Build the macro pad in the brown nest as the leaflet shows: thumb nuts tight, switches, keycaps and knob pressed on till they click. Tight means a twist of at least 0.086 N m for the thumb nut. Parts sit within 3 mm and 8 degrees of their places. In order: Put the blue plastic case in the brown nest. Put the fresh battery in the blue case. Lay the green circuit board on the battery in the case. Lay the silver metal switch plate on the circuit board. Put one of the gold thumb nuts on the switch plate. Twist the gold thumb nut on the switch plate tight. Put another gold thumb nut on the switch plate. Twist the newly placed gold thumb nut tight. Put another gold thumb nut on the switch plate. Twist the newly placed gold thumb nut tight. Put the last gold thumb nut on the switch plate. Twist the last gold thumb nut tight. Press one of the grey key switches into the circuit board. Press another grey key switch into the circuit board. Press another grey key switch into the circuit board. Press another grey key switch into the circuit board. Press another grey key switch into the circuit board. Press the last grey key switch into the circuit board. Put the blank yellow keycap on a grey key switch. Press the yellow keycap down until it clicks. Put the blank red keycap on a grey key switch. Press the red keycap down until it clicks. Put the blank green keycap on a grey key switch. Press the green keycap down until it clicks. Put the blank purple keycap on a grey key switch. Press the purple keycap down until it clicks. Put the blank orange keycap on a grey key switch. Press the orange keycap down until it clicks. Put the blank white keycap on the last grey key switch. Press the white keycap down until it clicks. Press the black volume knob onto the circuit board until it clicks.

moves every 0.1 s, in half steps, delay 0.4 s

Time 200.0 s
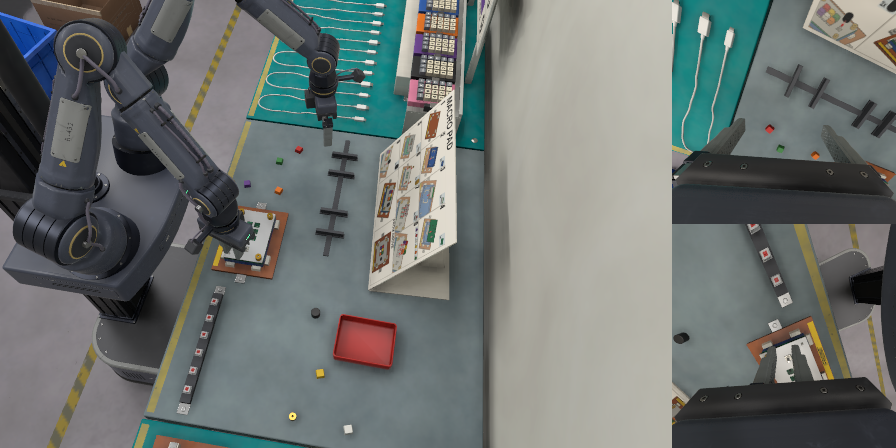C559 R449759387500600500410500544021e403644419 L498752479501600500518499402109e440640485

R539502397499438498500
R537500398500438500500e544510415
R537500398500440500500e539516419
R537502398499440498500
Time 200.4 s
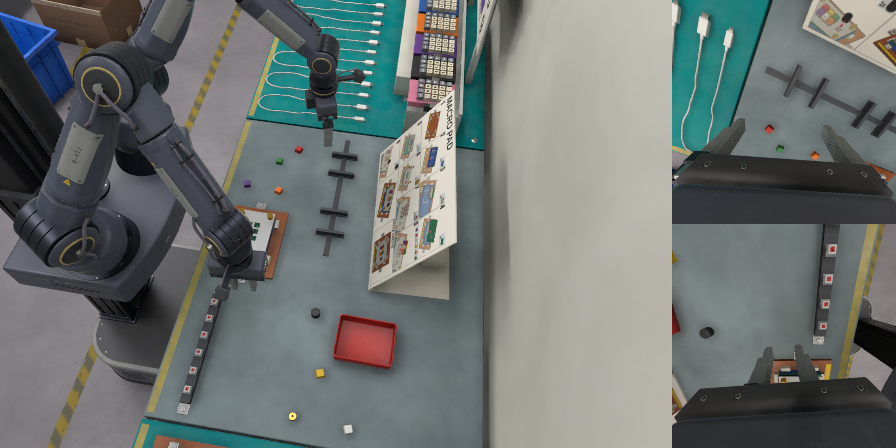C559 R457760366500600501400500503030e418641400 L498752479500600500518500402109e440640485

R536502399499440498500
R537502398499440498500
R537502398500440500500
R538502399498440501500
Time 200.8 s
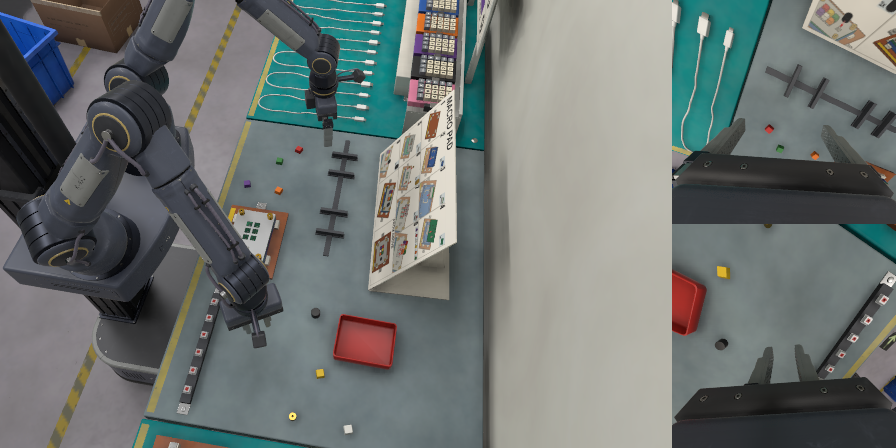C559 R466761343500600501410500457030e427642380 L498752479500600500518500402109e440640485

R539504401497442499500
R536512407499446498500
R524532434499460498500
R512548462499476498500e527546468
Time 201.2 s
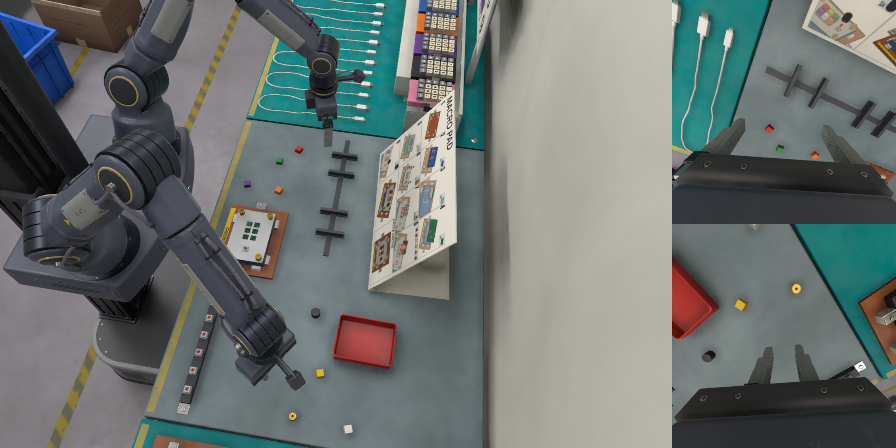C559 R474761321499600501438500422030e433648362 L498752478501600500518500402109e440640485

R504542487
R501528497
R498514501500500500500
hold
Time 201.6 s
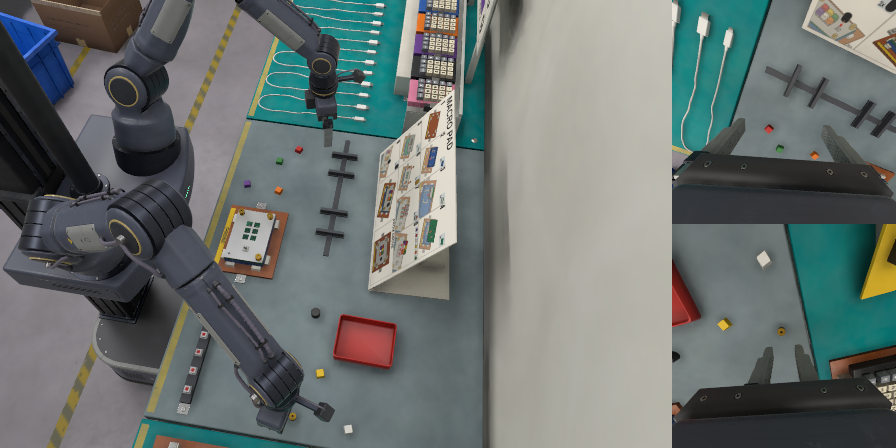C559 R481766304500600500468500405030e437657347 L498752478501600500518500402109e440640485

hold
hold
hold
hold
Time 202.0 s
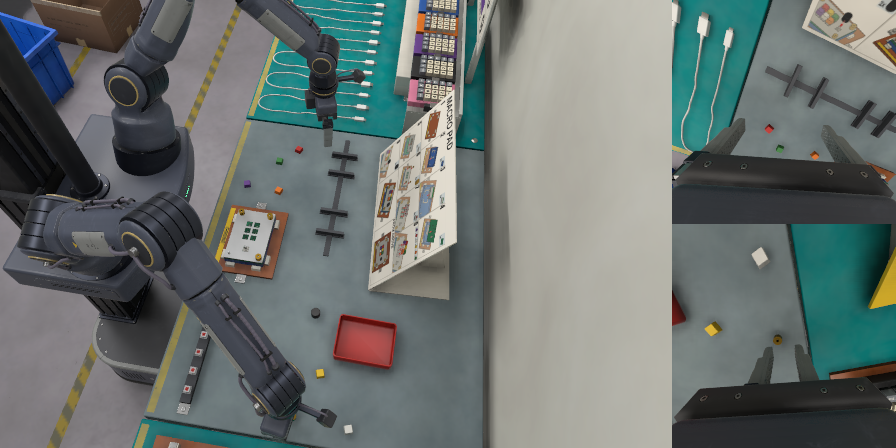C559 R481772302500600500471500404030e440662345 L498752478500600500518500402109e440640485

hold
R499498503
hold
R498498501
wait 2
R505514506
R514530511
R511532508
R505524504
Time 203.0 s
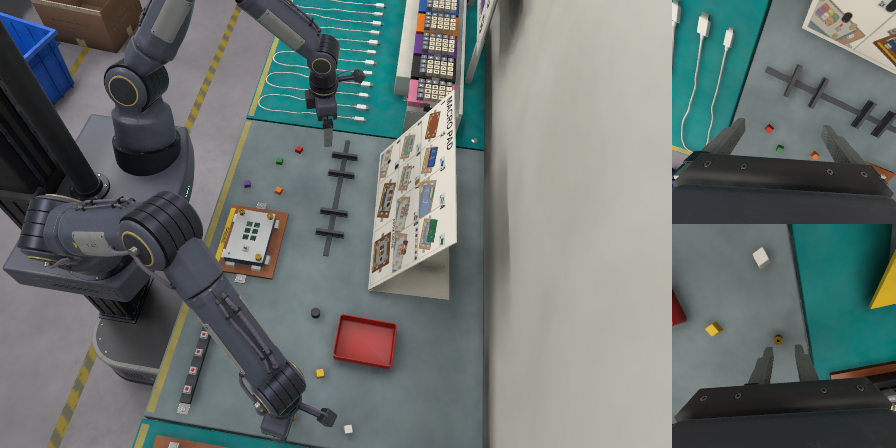C559 R482772303500600500471500404030e440662345 L498752478500600500518500402109e440640485

R501516502
R498508501
R497502499
hold
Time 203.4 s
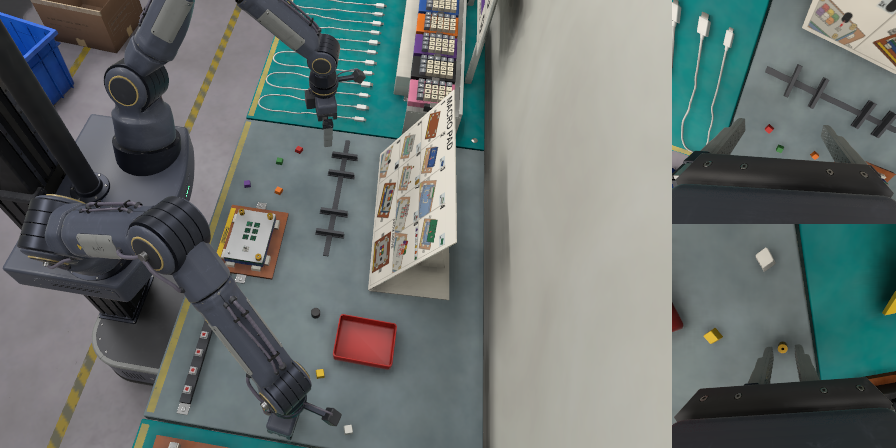C559 R484777304499600500471500404030e442666345 L498752478500600500518500402109e440640485

R498500501499500498470
hold
R498498501
hold
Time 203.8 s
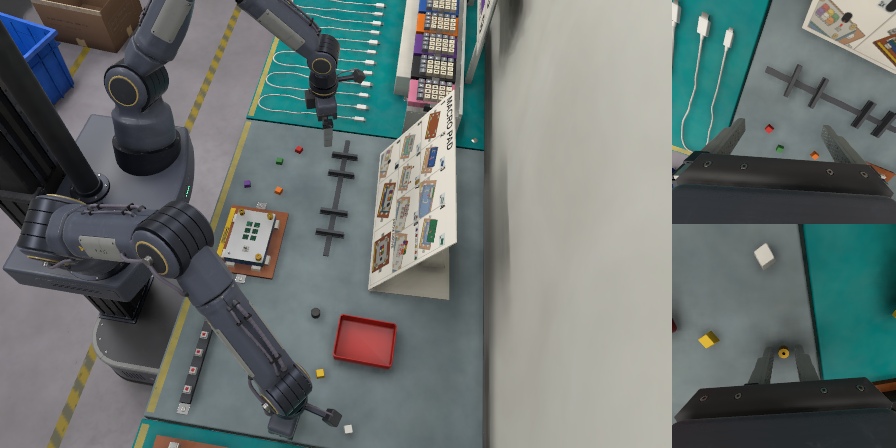C559 R484779304500600500471500404030e443667344 L498752478500600500518500402109e440640485

hold
hold
hold
hold
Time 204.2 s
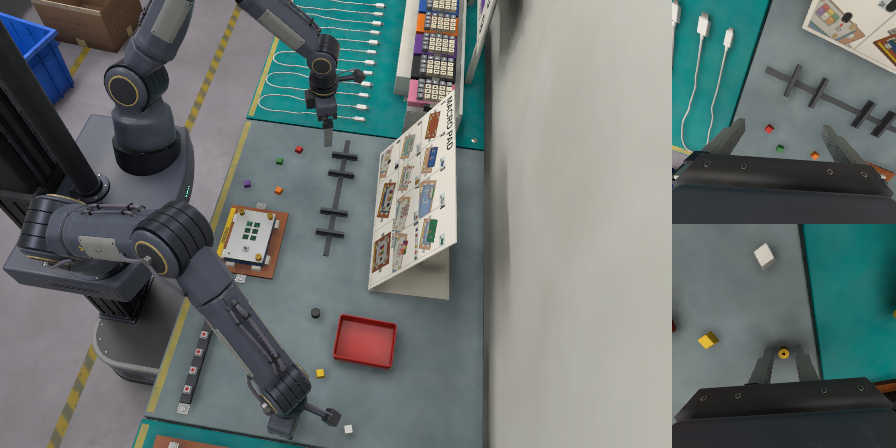C559 R484780304500600500471500404023e443667344 L498752478500600500518500402109e440640485

R498462501
R497426504500496500500
R492414515500482500500
R484426531501462502500
R474452554501432502500
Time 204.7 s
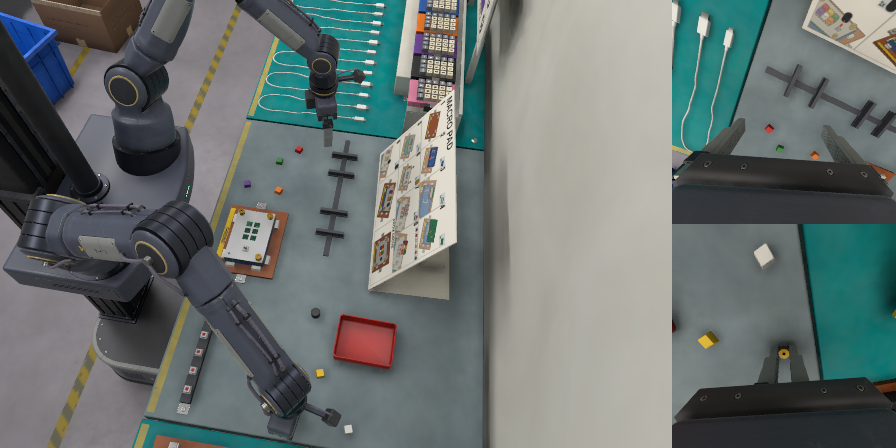C559 R484779304500600500471500404014e443667344 L498752478500600500518500402109e440640485

R464480575500406500500e461452516
R461496581500396500500e464460514
R462498583500392500500
R460500584500392500500
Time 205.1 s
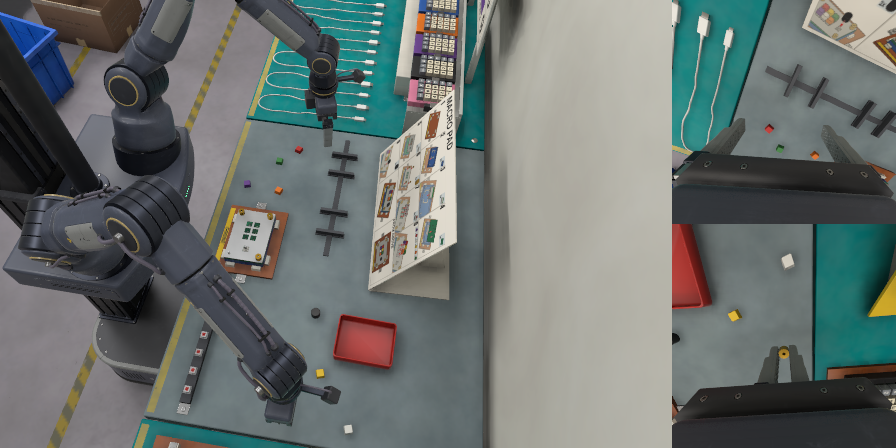C559 R482762309500600500492500400014e436656347 L498752478500600500518500402109e440640485

R459500582501392502500
R459498582501394502500
R460498584500394500500
R462498583500394500500
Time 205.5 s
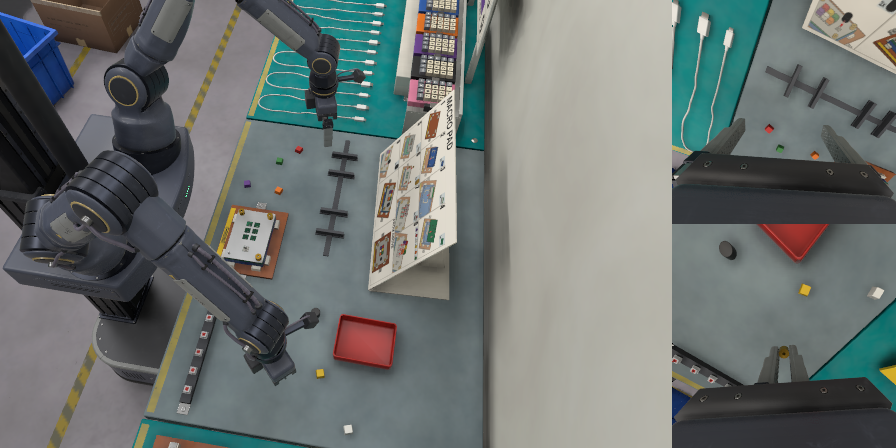C559 R474762326500600500566500424014e427646350 L498752478500600500518500402109e440640485

R460498584500392500500e481486507
R459498582500394500500e485488510
R462498583500394500500e488492508
R461500581501394502500e494496505
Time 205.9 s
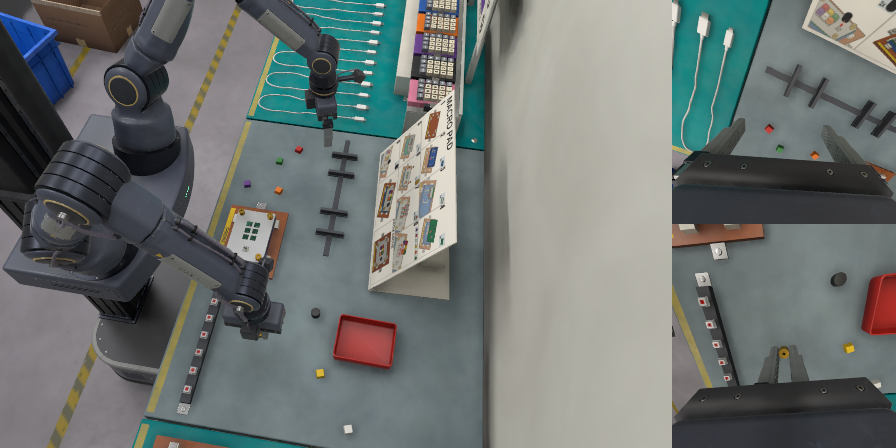C559 R465762344500600500600500495014e420640350 L498752478500600500518500402109e440640485

R461500581503396501500e497496508
R461498581502396499500
R460498584500392500500
R459500582500394500500
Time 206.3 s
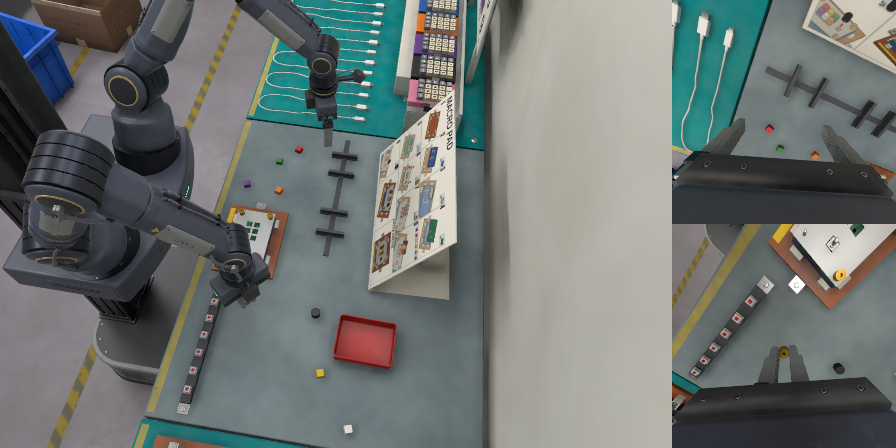C559 R457761363500600499571501570014e416637352 L498752479500600500518500402109e440640485

R459502582501394502500
R466508569501410502500
R472514555502428499500
R482518534502456499500
